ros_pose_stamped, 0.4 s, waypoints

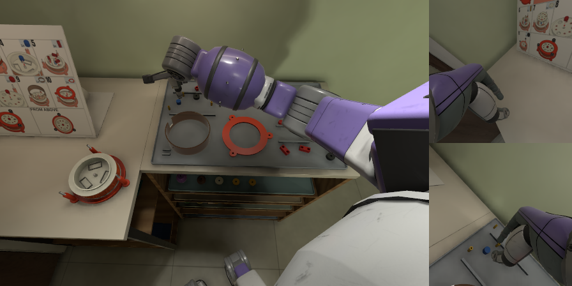R 593 -160 67, 3 0 -100, 98 -21 3, 9, tips 16 29 124, 16 63 125, 6 44 74, -10 40 66. L 511 364 133, 0 0 -100, -71 -71 0, 9, tips 15 -29 124, 15 -64 125, 7 -43 74, -10 -40 66. Base. Head -29 60. Camera 131 -33 533, 44 -25 -86, -49 -87 0
right_pose: {position: {x: 0.5929, y: -0.1596, z: 0.0667}, orientation: {x: 0.777, y: 0.629, z: 0.009, w: 0.010}}
right_gripper: {position: 0.0090}
right_thumb: {thumb_x: 0.0156, thumb_y: 0.0293, thumb_z: 0.1236}
right_index: {index_x: 0.0159, index_y: 0.0630, index_z: 0.1249}
right_middle: {middle_x: 0.0062, middle_y: 0.0436, middle_z: 0.0737}
right_ring: {ring_x: -0.0103, ring_y: 0.0405, ring_z: 0.0659}
left_pose: {position: {x: 0.5115, y: 0.3638, z: 0.1335}, orientation: {x: -0.924, y: 0.382, z: -0.001, w: 0.000}}
left_gripper: {position: 0.0095}
left_thumb: {thumb_x: 0.0148, thumb_y: -0.0291, thumb_z: 0.1240}
left_index: {index_x: 0.0152, index_y: -0.0640, index_z: 0.1254}
left_middle: {middle_x: 0.0067, middle_y: -0.0431, middle_z: 0.0738}
left_ring: {ring_x: -0.0099, ring_y: -0.0400, ring_z: 0.0660}
base: {forward: 0.0000, left: 0.0000, turn_left: 0.000}
head: {pan: -0.510, tilt: 1.041}

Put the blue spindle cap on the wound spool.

right_pose: {position: {x: 0.5958, y: -0.1670, z: 0.0617}, orientation: {x: 0.782, y: 0.623, z: 0.011, w: 0.014}}
right_gripper: {position: 0.0137}
right_thumb: {thumb_x: 0.0149, thumb_y: 0.0265, thumb_z: 0.1245}
right_index: {index_x: 0.0154, index_y: 0.0671, index_z: 0.1258}
right_middle: {middle_x: 0.0061, middle_y: 0.0434, middle_z: 0.0750}
right_ring: {ring_x: -0.0103, ring_y: 0.0404, ring_z: 0.0656}
left_pose: {position: {x: 0.5111, y: 0.3639, z: 0.1335}, orientation: {x: -0.924, y: 0.383, z: 0.000, w: 0.001}}
left_gripper: {position: 0.0089}
left_thumb: {thumb_x: 0.0149, thumb_y: -0.0290, thumb_z: 0.1240}
left_index: {index_x: 0.0152, index_y: -0.0635, index_z: 0.1254}
left_middle: {middle_x: 0.0067, middle_y: -0.0432, middle_z: 0.0736}
left_ring: {ring_x: -0.0099, ring_y: -0.0400, ring_z: 0.0658}
base: {forward: 0.0000, left: 0.0001, turn_left: 0.000}
head: {pan: -0.511, tilt: 1.040}
